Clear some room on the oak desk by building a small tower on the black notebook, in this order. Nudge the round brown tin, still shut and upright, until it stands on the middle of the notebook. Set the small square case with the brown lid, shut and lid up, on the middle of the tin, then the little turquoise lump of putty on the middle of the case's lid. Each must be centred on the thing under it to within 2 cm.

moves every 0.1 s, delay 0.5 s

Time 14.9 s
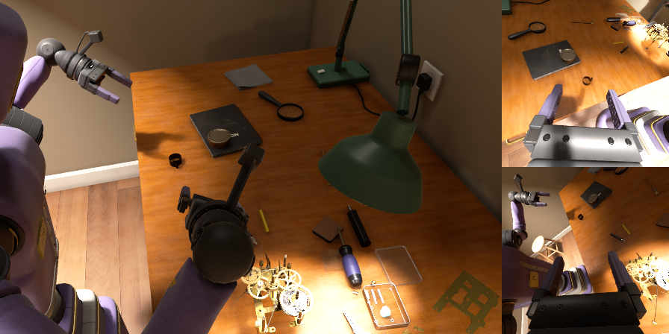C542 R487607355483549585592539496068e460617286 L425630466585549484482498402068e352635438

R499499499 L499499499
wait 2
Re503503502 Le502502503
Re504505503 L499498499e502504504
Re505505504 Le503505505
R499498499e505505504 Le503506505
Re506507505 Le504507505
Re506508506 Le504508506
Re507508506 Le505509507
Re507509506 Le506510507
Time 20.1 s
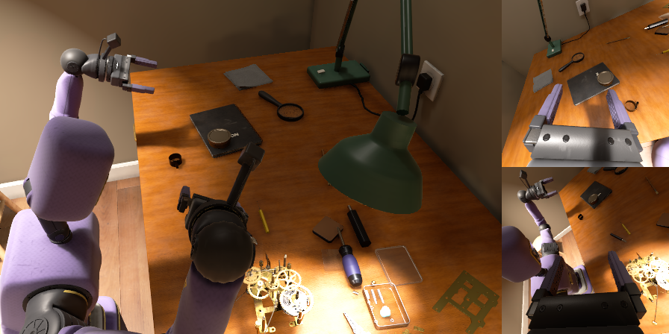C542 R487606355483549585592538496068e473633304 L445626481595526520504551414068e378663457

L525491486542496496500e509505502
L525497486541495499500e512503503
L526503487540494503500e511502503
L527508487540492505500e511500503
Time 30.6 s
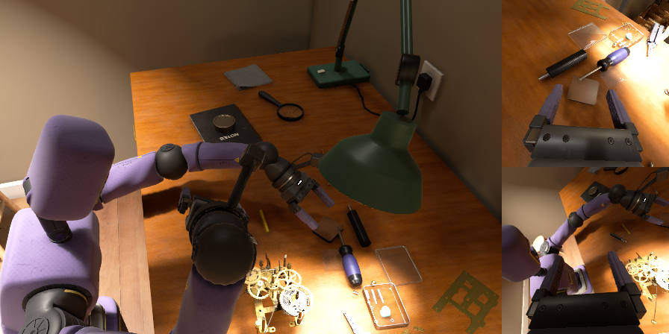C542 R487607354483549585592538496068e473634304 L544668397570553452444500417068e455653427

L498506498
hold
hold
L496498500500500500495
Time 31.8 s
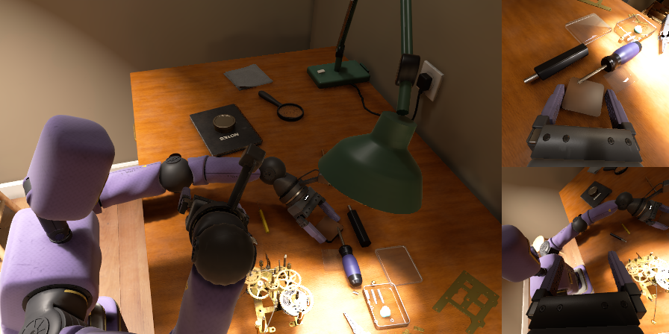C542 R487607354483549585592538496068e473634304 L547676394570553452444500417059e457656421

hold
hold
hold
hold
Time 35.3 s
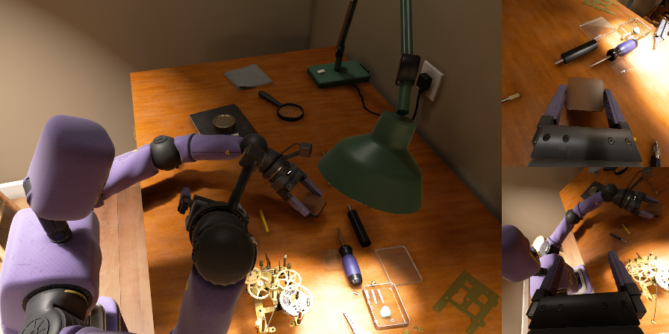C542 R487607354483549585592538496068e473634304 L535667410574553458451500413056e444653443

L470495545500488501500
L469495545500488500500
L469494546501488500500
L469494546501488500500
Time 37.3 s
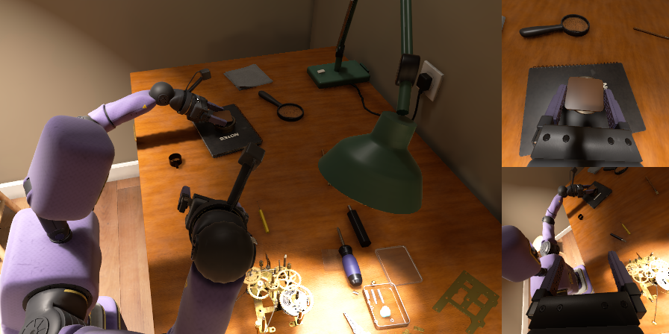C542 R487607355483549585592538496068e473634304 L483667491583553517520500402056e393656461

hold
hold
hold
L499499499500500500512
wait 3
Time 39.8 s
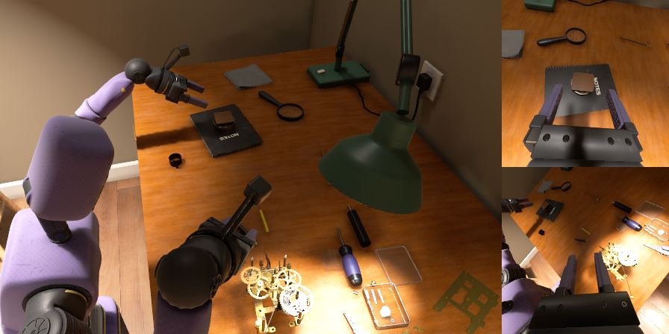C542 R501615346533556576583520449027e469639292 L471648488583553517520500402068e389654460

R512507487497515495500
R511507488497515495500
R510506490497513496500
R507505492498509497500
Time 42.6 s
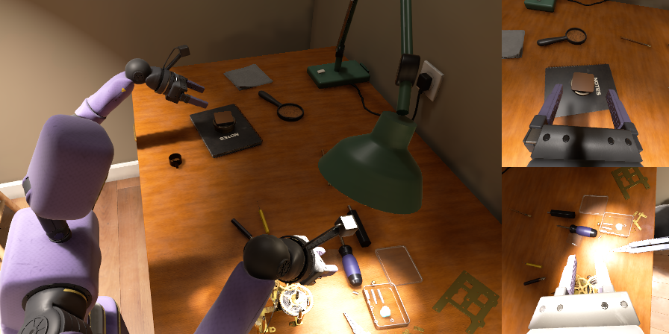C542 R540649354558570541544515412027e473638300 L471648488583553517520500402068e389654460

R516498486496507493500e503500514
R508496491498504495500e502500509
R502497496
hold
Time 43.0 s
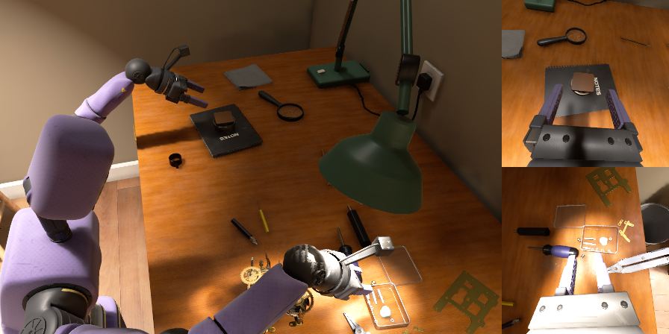C542 R556658349568569525530506405027e475635309 L471648488583553517520500402068e389654460

hold
hold
hold
hold
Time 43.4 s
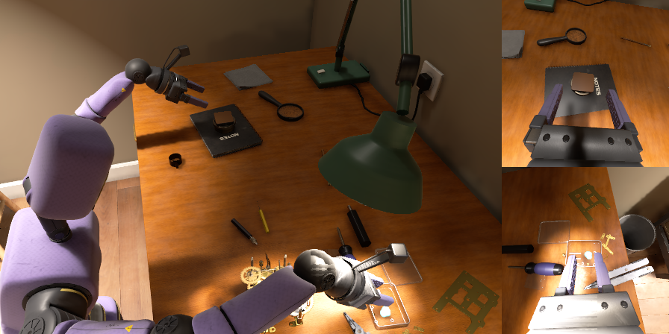C542 R561657345574564518524500403027e475634311 L471648488583553517520500402068e389654460

R497500498
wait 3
R500509499499500502500
R502517500499500504500
R502520501499500504500
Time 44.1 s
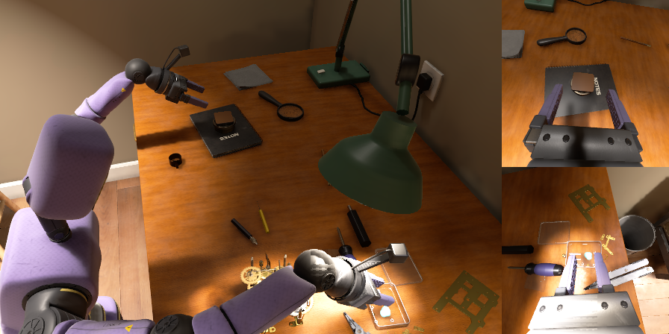C542 R561657345574564518524500403027e475634311 L471648488583553517520500402068e389654460

R502519500499500504500
R500511499
hold
hold
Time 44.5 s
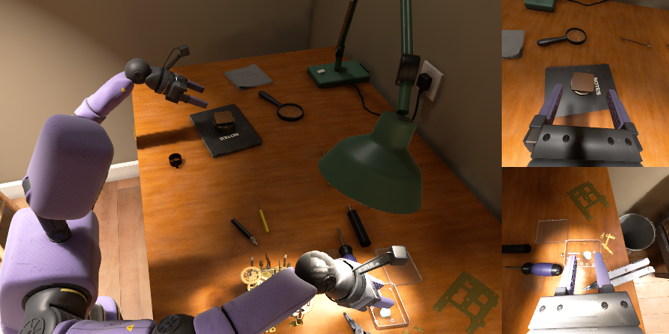C542 R562661345572567518524500403027e477636313 L471648488583553517520500402068e389654460

hold
R500505500
R502511500
R503515500
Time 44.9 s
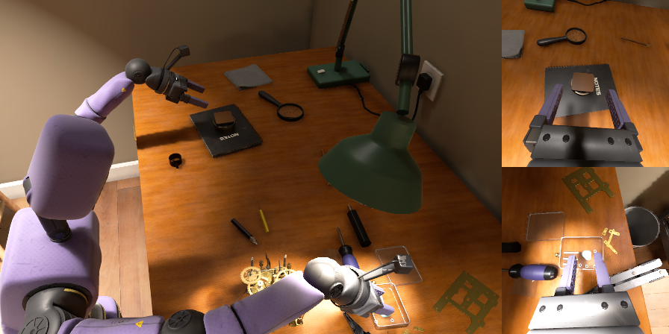C542 R563666346570570517524500403027e478639315 L471648488583553517520500402068e389654460

R503515500
R502514500
R501512500
R499507499
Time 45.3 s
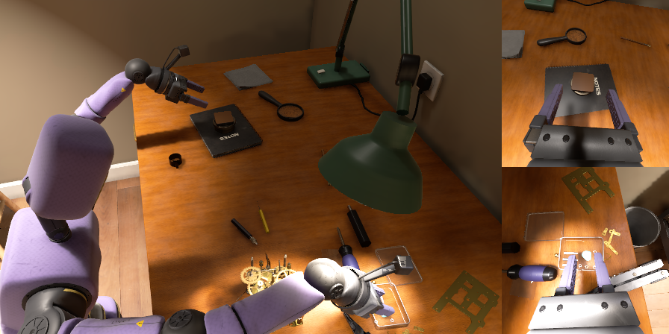C542 R564669346570570517524500403027e479641316 L471648488583553517520500402068e389654460

hold
hold
R497499499500500500486
hold
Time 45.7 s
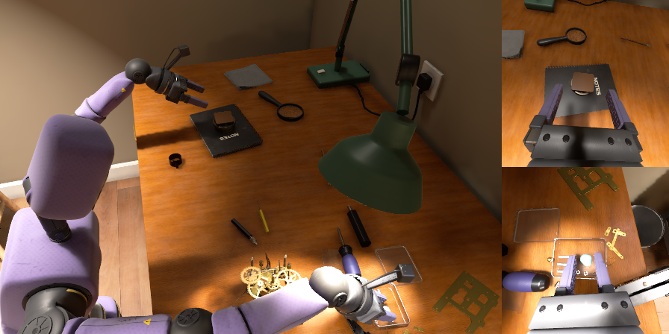C542 R567675346570570517524500403027e480645319 L471648488583553517520500402068e389654460

hold
hold
hold
hold
hold
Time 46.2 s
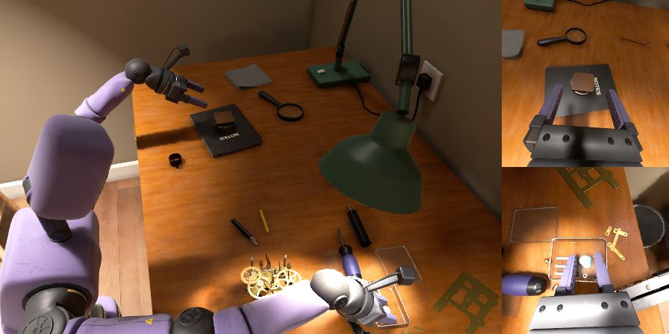C542 R567676347570570517524500403026e480645320 L471648488583553517520500402068e389654460

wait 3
R496499499
hold
hold
R493492498
R490485498
R485479502
R481477507
R482480509
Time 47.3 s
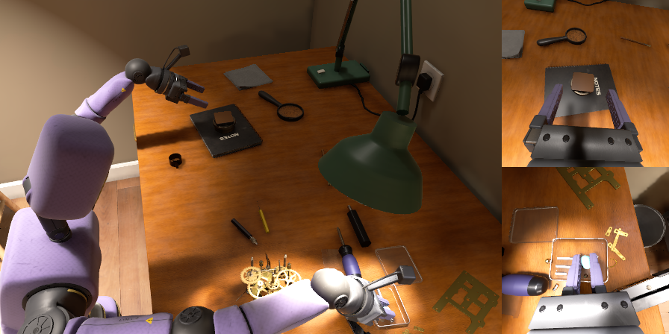C542 R567676347570570517524500403013e480645320 L471648488583553517520500402068e389654460

R487486508
R492493504
hold
hold
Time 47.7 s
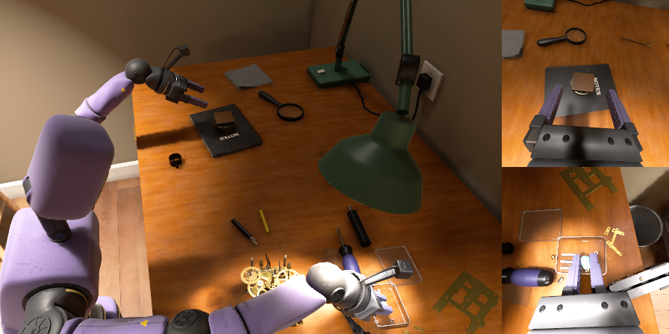C542 R563669348570570517524500403013e478638315 L471648488583553517520500402068e389654460

hold
hold
hold
R499500499
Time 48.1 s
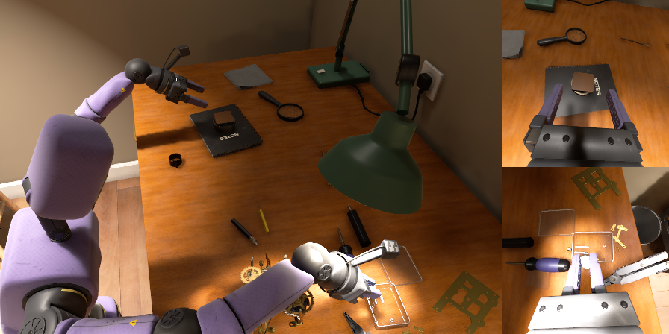C542 R559664351570570517524500403013e476635314 L471648488583553517520500402068e389654460

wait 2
R498499499
hold
R497499500
R494497506500498500500
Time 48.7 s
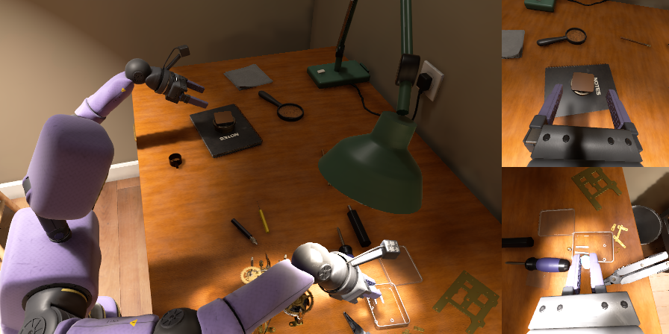C542 R559664351570570517524500403013e477636314 L471648488583553517520500402068e389654460

R490493513500496500500
R483487524500493500500
R478484533500491500500
R475482538500489500500
R473483540501488500500e496490515
R472488542501488500500
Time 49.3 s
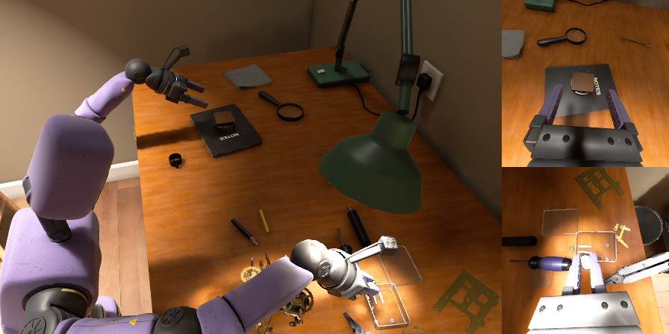C542 R557662354569570519527500404013e476635315 L471648488583553517520500402068e389654460

R472493544500488500500
R472500544500487500500
R472508543501487500500
R473515541501488500500
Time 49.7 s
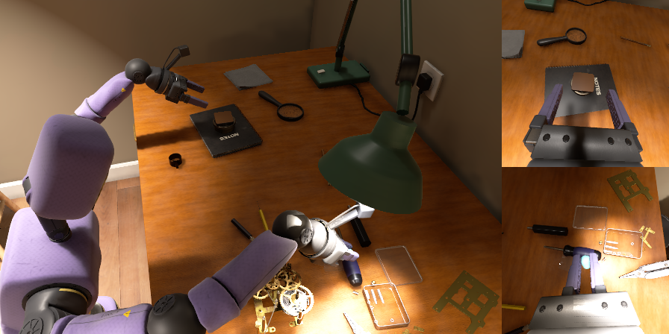C542 R547655371565570529541500409013e474629319 L471648488583553517520500402068e389654460

R474520539500489500500
R474524538501489500500
R475525537501489500500
R479526531500491500500
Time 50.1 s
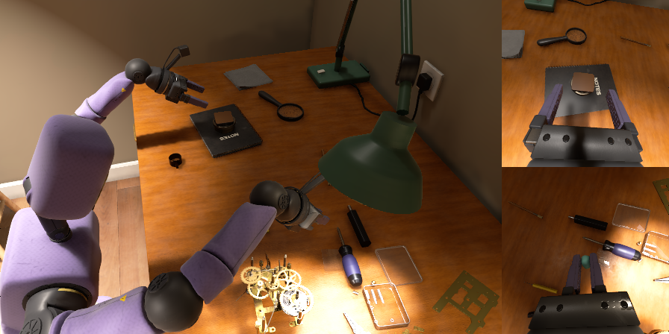C542 R536655391559570541558499419013e473628326 L471648488583553517520500402068e389654460

R483527523500493500500
R490522512501496500500
R496516503501498500500
R498509499
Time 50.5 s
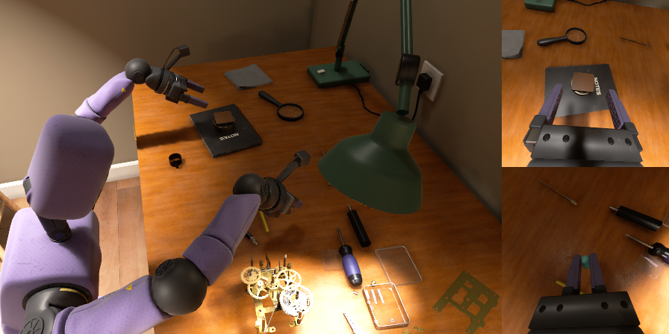C542 R525665408551569551571499429013e474631334 L471648488583553517520500402068e389654460

hold
hold
hold
R498499498500500500519
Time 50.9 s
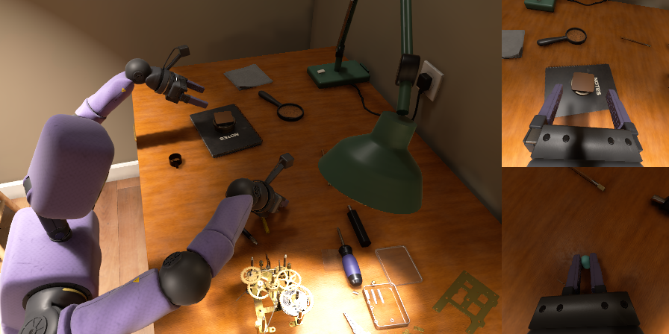C542 R521675416547569554575500434013e475636338 L471648488583553517520500402068e389654460

R498498498 L500499497
R496491496 L505501491500503501500
R495483492e497491496 L510503483501506503500
R494474485501501499500 L517505472502509505500
R494467478502503499536 L523508463502512507464
R496463470503504498500 L526510458502514508500e526494501
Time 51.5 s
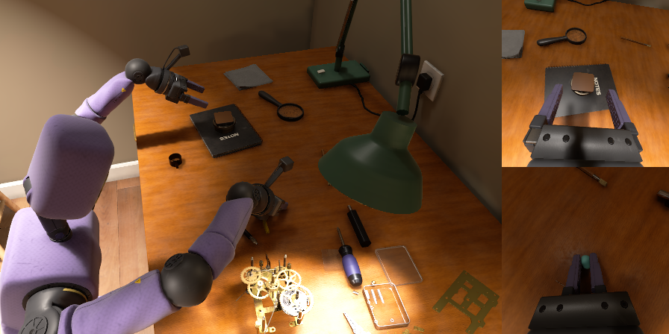C542 R520676416547569554576500435018e475636338 L471648488583553517520500402068e389654460

R497461465503504497500 L528511456502515508500e529492500
R497460463503504497500 L528510454502516508500e533492498
R497461464503505497500 L527510455502516508500e536493496
R497462466503505497500 L527510456502515508500e538492493
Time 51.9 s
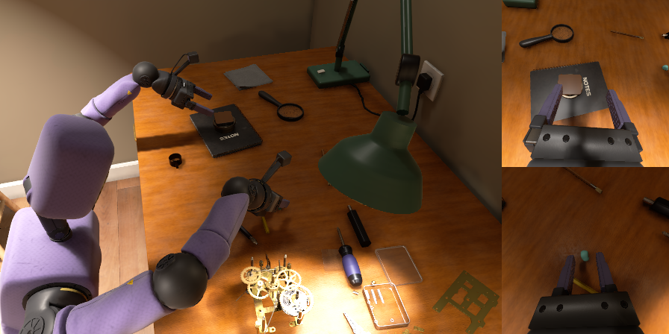C542 R518665410549568554574500433046e473629331 L479651477581559507507503400068e394653461

R497464468503504497500 L527510455502515508500
R498472475502503498500 L527510455502516508500
R499481482501503498500e500503490 L527511456502516508500
R499490490 L527511457502515508500
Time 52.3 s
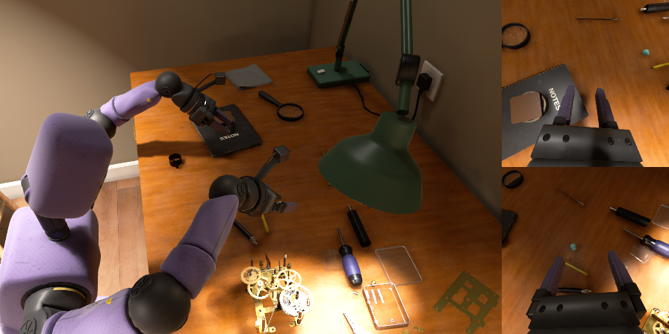C542 R517648395556563554570500428068e468621317 L492656457572569491482505402032e407650461

L527510456502515508500
L525510458502514508500
L522509462502513507500
L517506470502510505500
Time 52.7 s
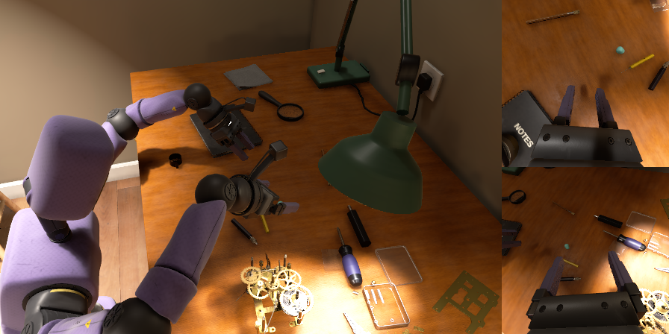C542 R517636384561559553566500425068e465619308 L504661438559578478459505409032e425647455

L511504480501507503500
L504502490
L500500497
hold
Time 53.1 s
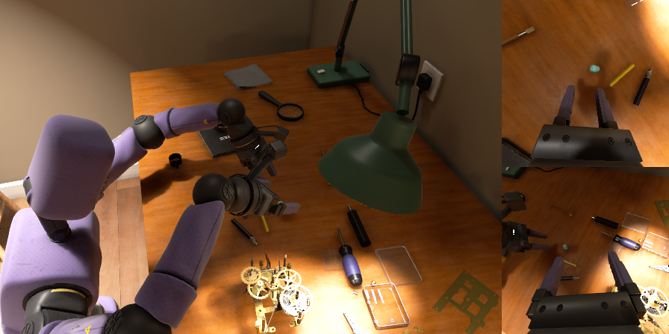C542 R517635383561559553565500424068e465619307 L516666420542585469440501420032e443644442

hold
hold
hold
hold
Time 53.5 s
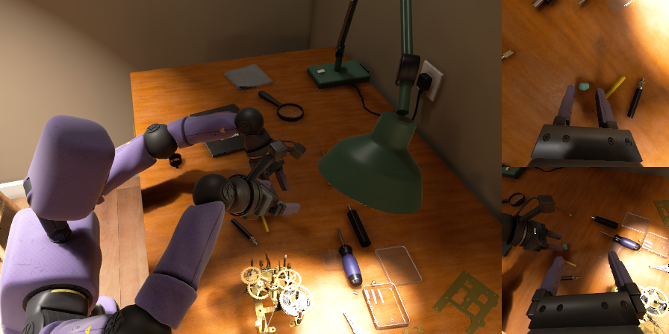C542 R517635383561559553566500424068e465619307 L519667414538587467435500424032e448644436

R499499500
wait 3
L499505498
L501510496
L502513496
L501515496
L500515496
L500512497
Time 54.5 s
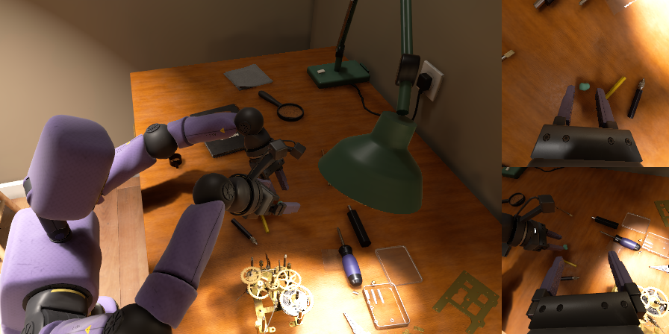C542 R517635383561559553566500424068e465619308 L520668414538587467435500424032e448644436

L499506498
L498501499500501500500
hold
L498499499500500500482
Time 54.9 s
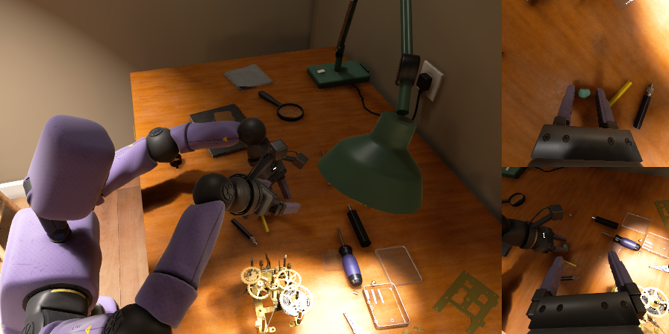C542 R517635383561559553566500424068e465619308 L521675413538587467435500424032e449648436

hold
hold
L498499499500500500497
hold
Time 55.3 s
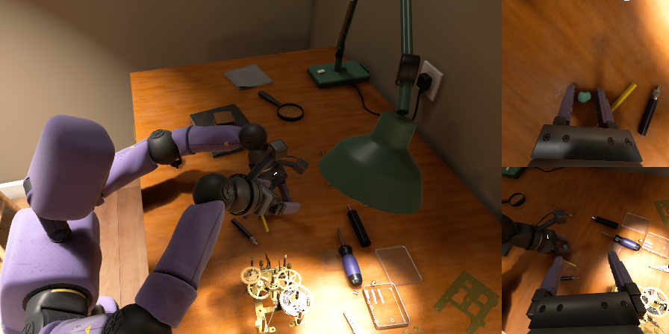C542 R517635383561559553566500424068e465619308 L521676412537587467434500425032e449648436

hold
hold
hold
L497500500
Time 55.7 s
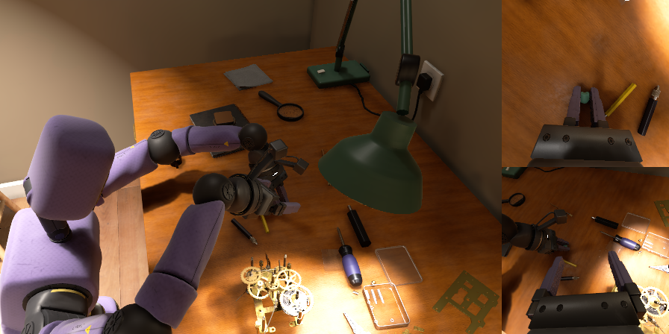C542 R517635383561559553566500424068e465619308 L522676412537587467434500425012e449648436

L496500501500500500503
R499500500 L497500500
hold
L498500499500500499497
hold
L498499499500500500500
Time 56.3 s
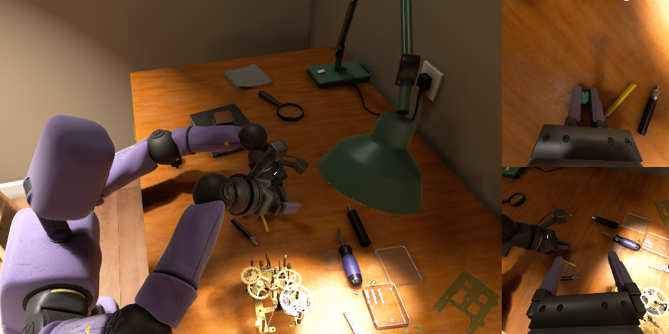C542 R517635383561559553566500424068e465619308 L521676413537587467434500425012e449648436

hold
hold
L496492501
L494484504
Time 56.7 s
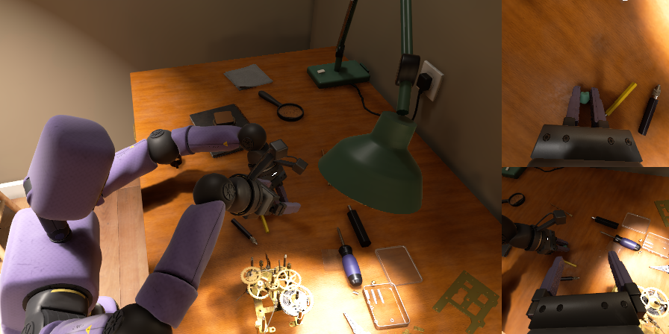C542 R517635383561559553566500424068e465619308 L521677412538586467434500425012e448649437

L493478510500500500503
L492475515
L493479515
L494486513
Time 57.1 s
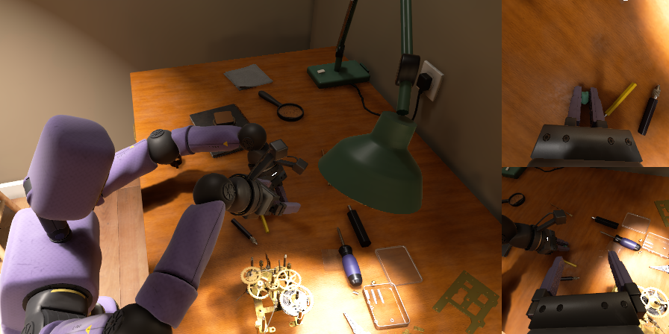C542 R517635383561559553566500424068e465619308 L521675413538587467434500425012e448648437

L496493507
hold
hold
hold
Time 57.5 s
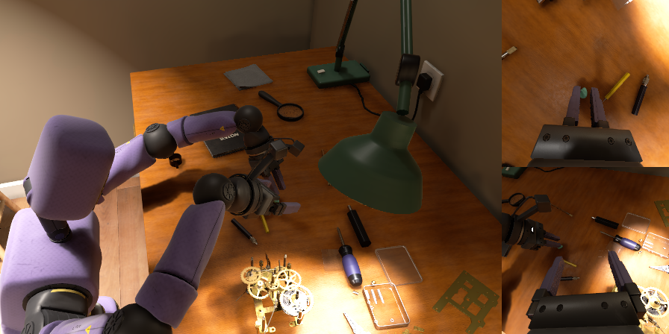C542 R517635383561559553566500424068e465619308 L519666419538586467434500425015e447643437

hold
L496503499500500500515
L494506499
L493507499
L494507498
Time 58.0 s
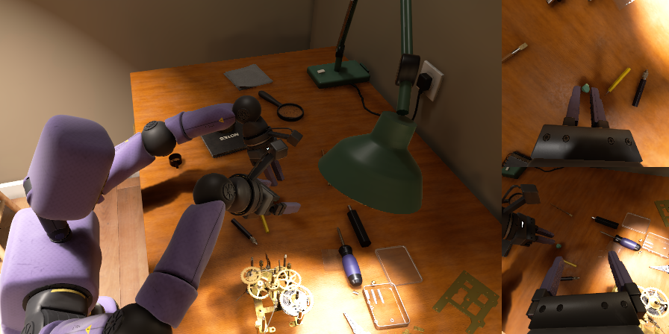C542 R517635383561559553566500424068e465619308 L518664421538587467434500425015e447642437

L495504498
hold
hold
hold
